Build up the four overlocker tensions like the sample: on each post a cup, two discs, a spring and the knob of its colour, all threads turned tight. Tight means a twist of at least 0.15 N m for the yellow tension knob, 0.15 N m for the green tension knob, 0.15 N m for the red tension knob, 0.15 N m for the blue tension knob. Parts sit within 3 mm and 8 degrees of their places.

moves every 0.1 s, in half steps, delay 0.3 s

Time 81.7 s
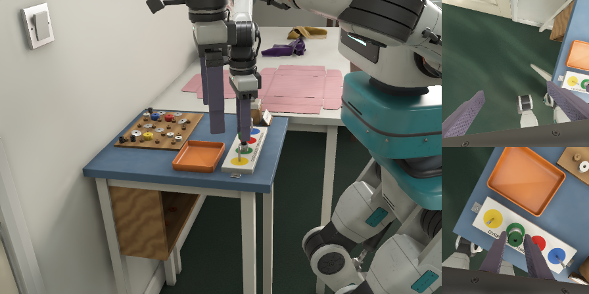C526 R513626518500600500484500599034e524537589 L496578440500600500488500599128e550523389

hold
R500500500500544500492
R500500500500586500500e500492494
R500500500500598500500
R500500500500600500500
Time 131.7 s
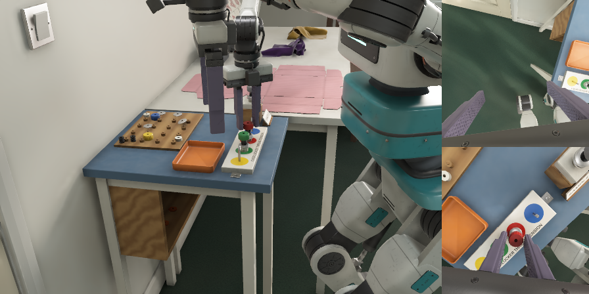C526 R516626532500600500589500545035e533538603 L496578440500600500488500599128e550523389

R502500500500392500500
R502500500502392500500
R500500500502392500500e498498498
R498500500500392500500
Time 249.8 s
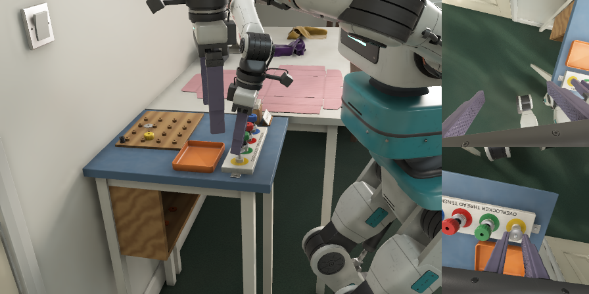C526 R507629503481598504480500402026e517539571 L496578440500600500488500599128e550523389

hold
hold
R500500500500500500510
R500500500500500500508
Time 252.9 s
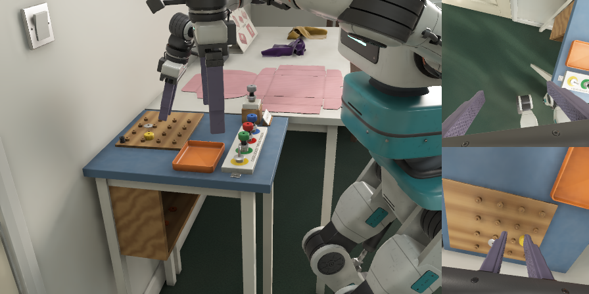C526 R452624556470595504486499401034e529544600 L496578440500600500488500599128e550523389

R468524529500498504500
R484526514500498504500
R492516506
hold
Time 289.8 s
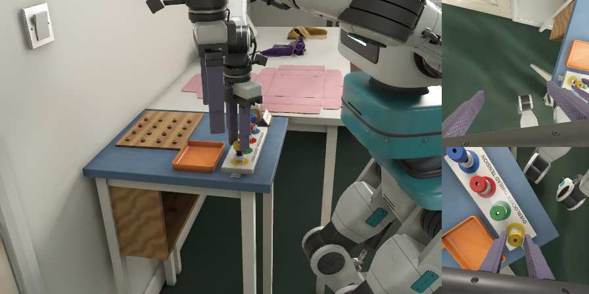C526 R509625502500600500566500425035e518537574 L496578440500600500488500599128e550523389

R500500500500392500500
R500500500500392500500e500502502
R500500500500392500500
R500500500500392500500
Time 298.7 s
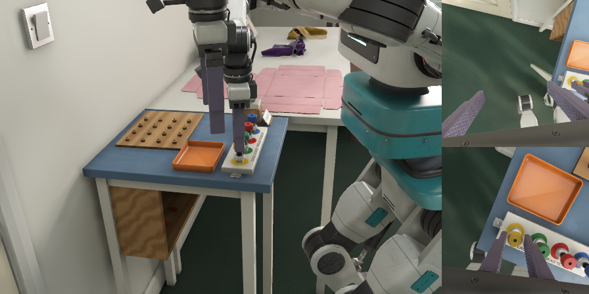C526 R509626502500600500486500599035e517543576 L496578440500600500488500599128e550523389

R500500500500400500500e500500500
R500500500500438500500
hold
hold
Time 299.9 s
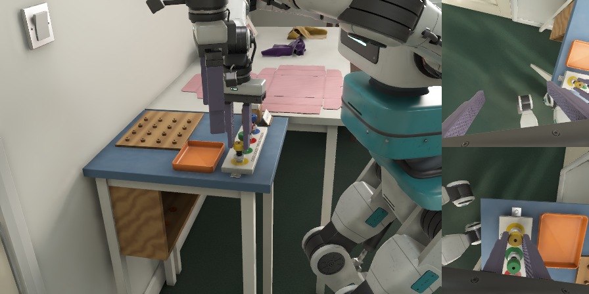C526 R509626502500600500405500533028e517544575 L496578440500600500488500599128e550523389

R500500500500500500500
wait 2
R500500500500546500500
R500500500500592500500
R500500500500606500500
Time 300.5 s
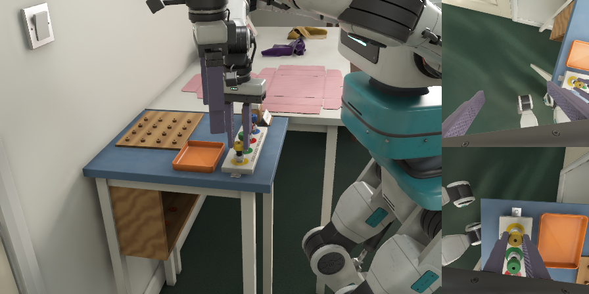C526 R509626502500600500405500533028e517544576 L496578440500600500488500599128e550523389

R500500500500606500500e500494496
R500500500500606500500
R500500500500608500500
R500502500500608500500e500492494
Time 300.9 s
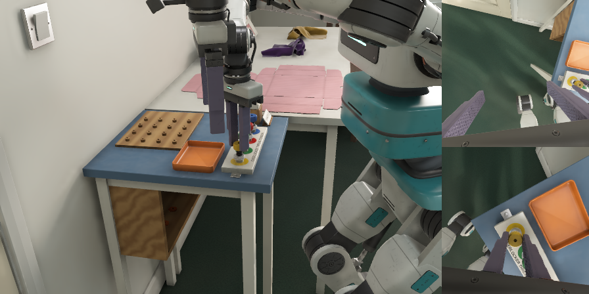C526 R509626502500600500453500588028e517543576 L496578440500600500488500599128e550523389

R500502500500608500500
R500500500500608500500
R500500500500608500500
R500500500500606500500e502486498
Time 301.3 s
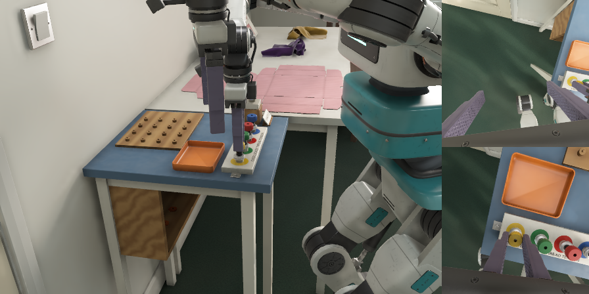C526 R509626502500600500523500597028e517542575 L496578440500600500488500599128e550523389

R500500500500606500500
R500502500500608500500
R500502500500608500500
R500500500500608500500
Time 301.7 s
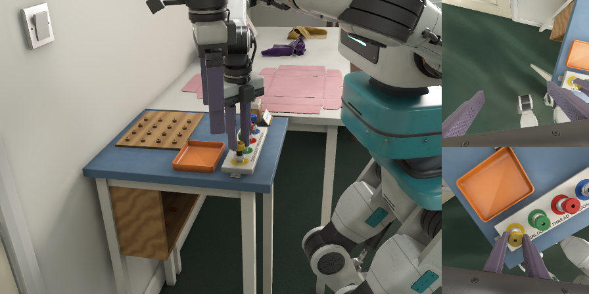C526 R509626502500600500587500550028e517540575 L496578440500600500488500599128e550523389

R500500500500608500500e502486498
R500500500500608500500
R500502500500608500500
R500502500500606500500
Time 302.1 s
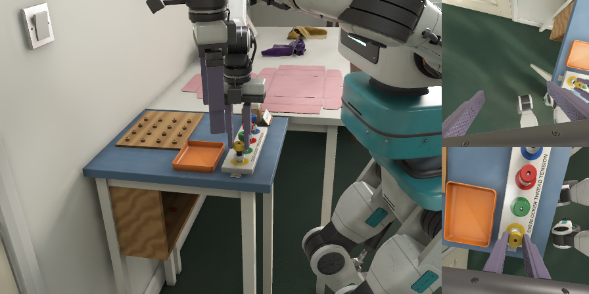C526 R509626502500600500595500470028e517539575 L496578440500600500488500599128e550523389

R500502500500606500500
R500502500500608500500e502488496
R500500500500608500500
R500502500500608500500
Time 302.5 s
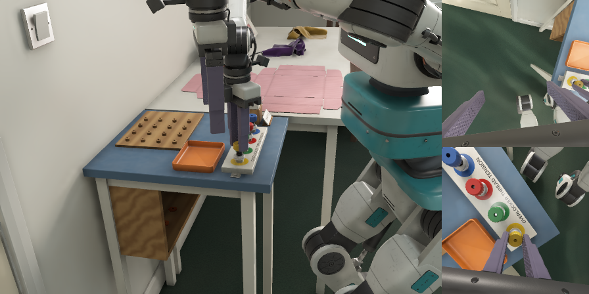C526 R509626502500600500543500410028e518537574 L496578440500600500488500599128e550523389

R500502500500608500500
R500502500500608500500
R500502500500606500500e504480496
R500502500500606500500
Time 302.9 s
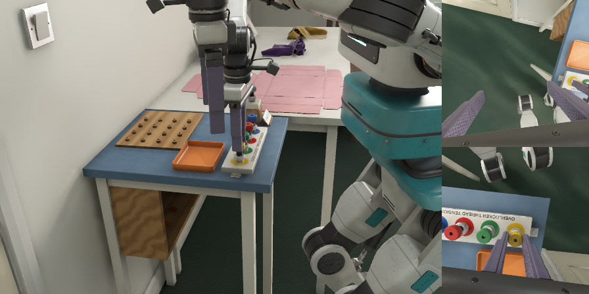C526 R509626502500600500463500407028e518535573 L496578440500600500488500599128e550523389

R500500500500600500500
R500500500500562500500
R500500500500522500500
hold
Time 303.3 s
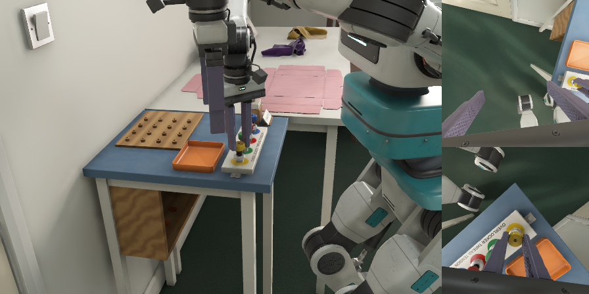C526 R509626502500600500407500463028e519531572 L496578440500600500488500599128e550523389

hold
R500500500500500500510
R500500500500500500507
hold
hold
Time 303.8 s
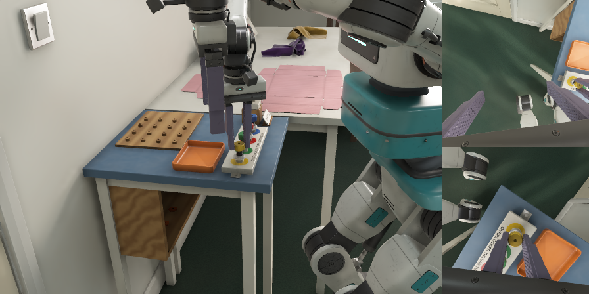C526 R509626502500600500402500481028e519530571 L496578440500600500488500599128e550523389

R500500500500492500500
R500500500500456500500
R500500500500418500500
R500502500500400500500
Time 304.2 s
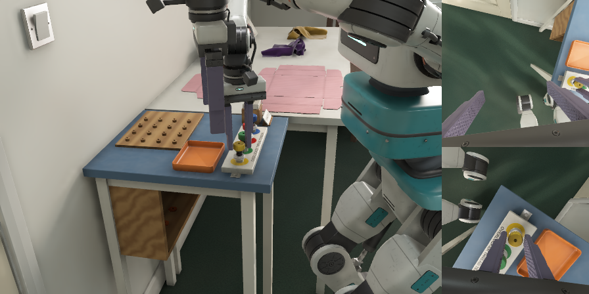C526 R509626502500600500402500480035e519530571 L496578440500600500488500599128e550523389

R500500500500398500500
R500500500500398500500e498508502
R500500502500398500500
R500500500500398500500
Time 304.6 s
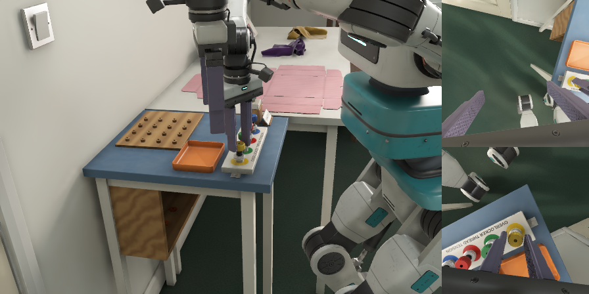C526 R509626502500600500431500427035e518533572 L496578440500600500488500599128e550523389

R500500500500398500500
R498500500500396500500
R500500500498396500500e500506504
R500500500498398500500
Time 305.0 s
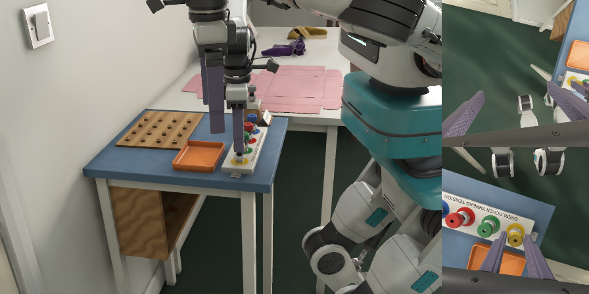C526 R509626502500600500502500400035e518535573 L496578440500600500488500599128e550523389

R500500500500398500500
R500502500500398500500
R500500500500398500500
R500500500500398500500e500502500
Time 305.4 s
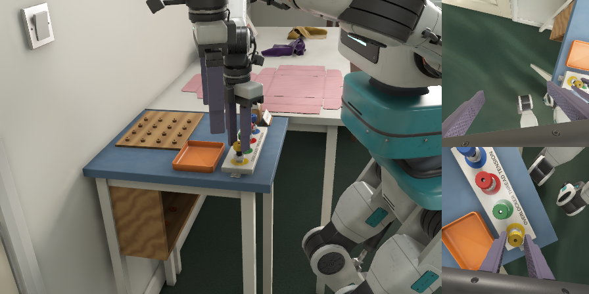C526 R509626502500600500573500431035e518537574 L496578440500600500488500599128e550523389

R500500500500398500500
R500500500500398500500
R500500500500398500500
R500500500500398500500
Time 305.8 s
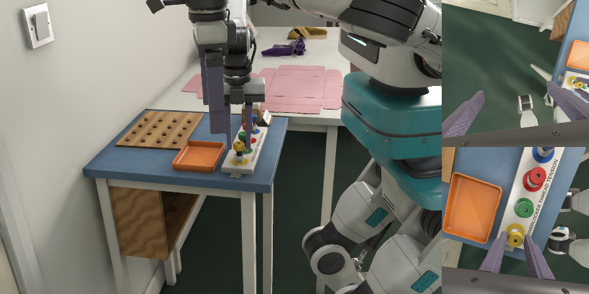C526 R509626502500600500599500512035e517539575 L496578440500600500488500599128e550523389

R500500500500398500500e500500500
R500500500500396500500
R500500500500396500500
R500500500500398500500
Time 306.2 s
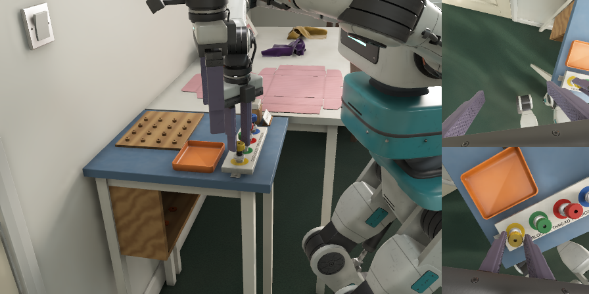C526 R509626502500600500569500572035e517541575 L496578440500600500488500599128e550523389

R500500500500406500500
R500500500500442500500
R500500500500480500500
hold
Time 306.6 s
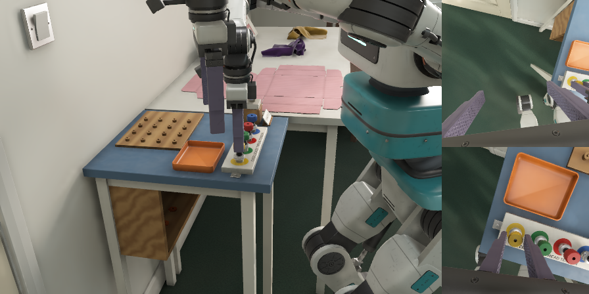C526 R509626502500600500498500600035e517543576 L496578440500600500488500599128e550523389

R500500500500500500486
hold
hold
hold
hold
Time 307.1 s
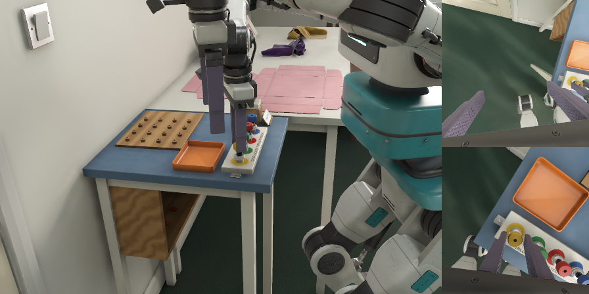C526 R509626502500600500481500598035e517543576 L496578440500600500488500599128e550523389

hold
R500500500502546500492e500490496
R500500500502590500500
R500500500500604500500
R500500500500606500500
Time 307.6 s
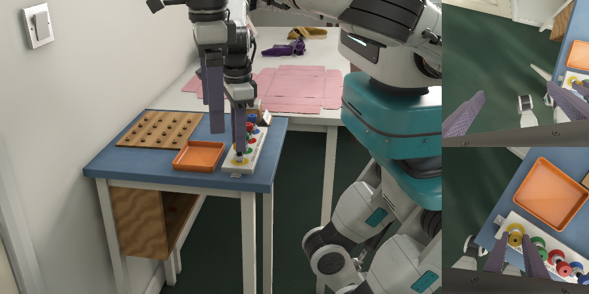C526 R509626502500600500485500599028e517543576 L496578440500600500488500599128e550523389

R500500500500608500500e500492494
R500500500500608500500
R500500500500606500500
R500500500500606500500e502488498
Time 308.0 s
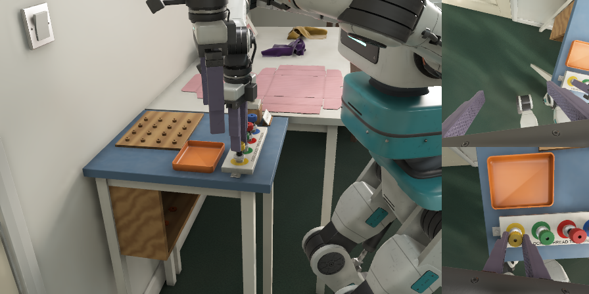C526 R509626502500600500552500585028e517542575 L496578440500600500488500599128e550523389

R500500500500606500500
R500500500500606500500
R500500500500606500500
R500500500500606500500
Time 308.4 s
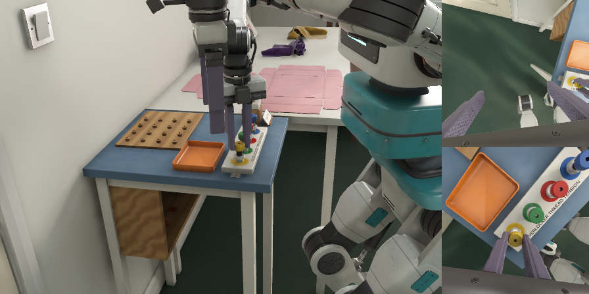C526 R509626502500600500598500520028e517540575 L496578440500600500488500599128e550523389

R500500500500608500500e502486498
R500500500500608500500
R500500500500606500500
R500500500500606500500
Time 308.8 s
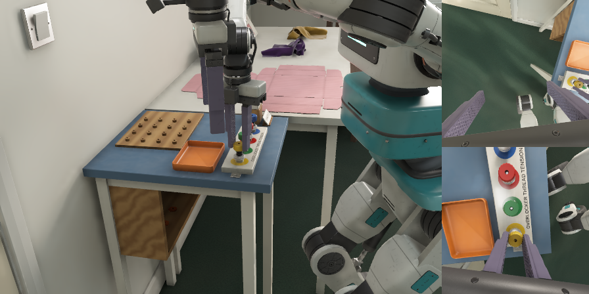C526 R509626502500600500576500435028e518537574 L496578440500600500488500599128e550523389

R500500500500606500500
R500500500500606500500e502484496
R500500500500606500500
R500500500500606500500
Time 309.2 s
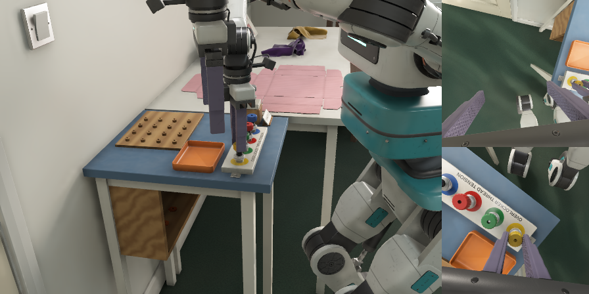C526 R509626502500600500514500401028e518536573 L496578440500600500488500599128e550523389

R500500500500606500500
R500500500500600500500
R500500500500562500500
R500500500500522500500
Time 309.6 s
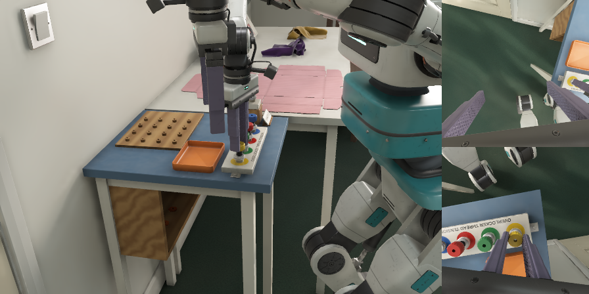C526 R509626502500600500438500421028e518534572 L496578440500600500488500599128e550523389

hold
hold
R500500500500502500510
R500500500500502500507
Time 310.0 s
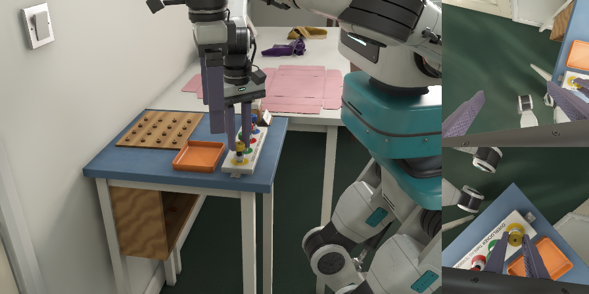C526 R509626502500600500409500458028e518532572 L496578440500600500488500599128e550523389

hold
hold
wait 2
R500498500
R500484500
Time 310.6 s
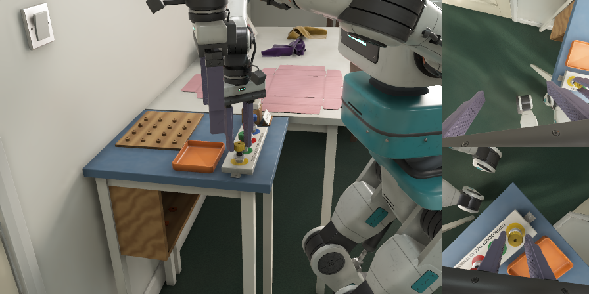C526 R509626502500600500409500459035e518532572 L496578440500600500488500599128e550523389

R500466500e508478504
R502448500e512468506
R506436502
R516420502
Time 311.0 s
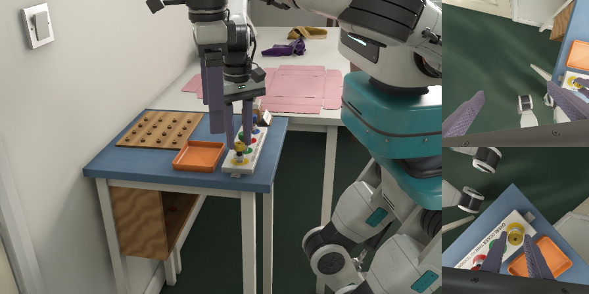C526 R509624502500600500409500459035e519532572 L496578440500600500488500599128e550523389

R528412504
R538420503
R542438505
R540458505
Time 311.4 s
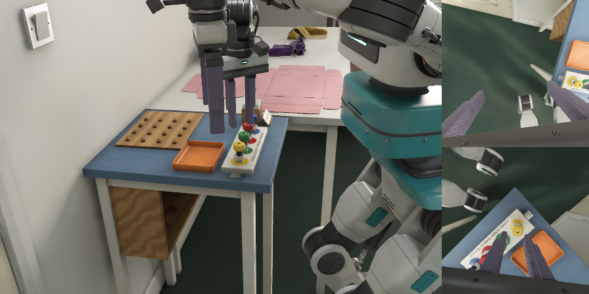C526 R511608503500600500409500459035e522524575 L496578440500600500488500599128e550523389

R530474504
R516488502
hold
hold
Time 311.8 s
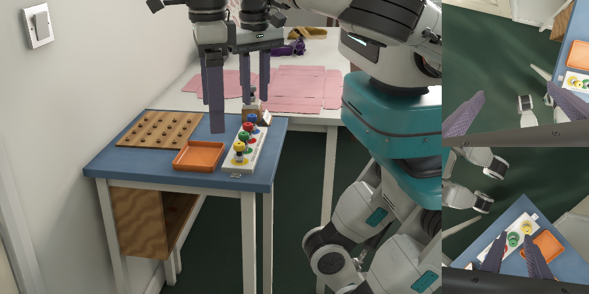C526 R520595504500600500409500459035e527517578 L496578440500600500488500599128e550523389

hold
hold
hold
hold
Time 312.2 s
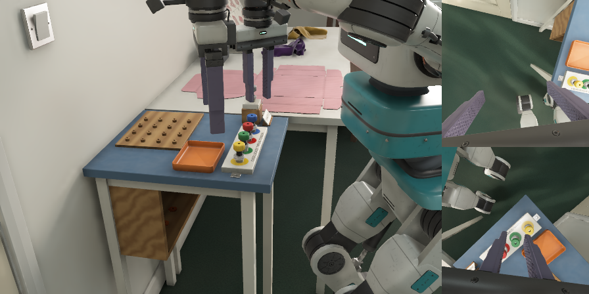C526 R521595504500600500409500459035e527516578 L496578440500600500488500599128e550523389

hold
hold
hold
hold
